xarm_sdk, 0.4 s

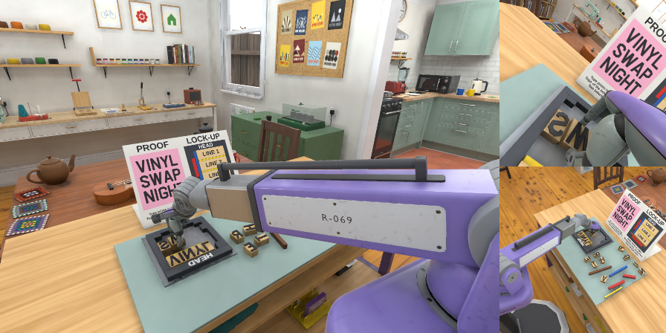R 651 311 41, 0 1 -100, 99 16 0, 19, tips 15 17 122, 15 70 123, 7 33 73, -8 29 66, -17 31 58. Base. Camera -33 394 550, 83 -41 -38, -43 -90 1
arm.set_servo_cartesian([650.6, 310.7, 41.4, 179.7, -0.4, 99.1])
arm.set_gripper_position(177)
arm.move_thumb(14.8, 16.9, 121.9)
arm.move_index(15.4, 69.7, 122.7)
arm.move_middle(7.2, 32.9, 72.8)
arm.move_ring(-7.7, 28.8, 65.8)
arm.move_little(-16.7, 30.8, 58.0)
base.move(0.0, 0.0, 0.0)

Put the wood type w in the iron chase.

arm.set_servo_cartesian([649.9, 314.7, 37.2, 179.7, -0.5, 99.1])
arm.set_gripper_position(40)
arm.move_thumb(15.9, 24.3, 121.1)
arm.move_index(15.8, 63.6, 121.8)
arm.move_middle(7.1, 32.7, 73.4)
arm.move_ring(-8.0, 28.9, 64.0)
arm.move_little(-16.5, 31.1, 59.7)
base.move(0.2, 0.0, 0.0)
